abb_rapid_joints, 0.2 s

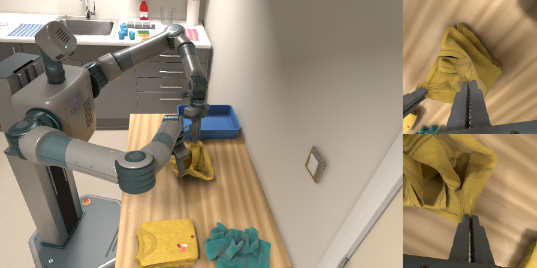R joints 99 20 -102 113 -95 77 58, 552 -12 889, 17 5 -98, 58 -81 6, 4. L joints 117 38 -118 111 -71 59 36, 582 142 950, 7 -23 -97, 48 86 -17, 3. Torso joints 631. Base. Camera 704 -914 1798, -7 79 -61, 98 16 8
T_ROB_R: MoveAbsJ [99.4,20.1,-101.5,112.7,-95.2,76.6,57.7], vmax, fine, tool0;
T_ROB_R: g_MoveTo 3.9;
T_ROB_L: MoveAbsJ [117.0,38.3,-118.3,110.8,-71.3,59.3,35.6], vmax, fine, tool0;
T_ROB_L: g_MoveTo 3.2;
Set_torso [630.8];
Set_base [0.0,0.0,0.0];

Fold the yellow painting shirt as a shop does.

T_ROB_R: MoveAbsJ [101.7,20.9,-100.4,111.0,-92.5,77.7,47.4], vmax, fine, tool0;
T_ROB_R: g_MoveTo 3.7;
T_ROB_L: MoveAbsJ [118.8,38.7,-118.6,110.3,-70.7,61.7,30.2], vmax, fine, tool0;
T_ROB_L: g_MoveTo 0.0;
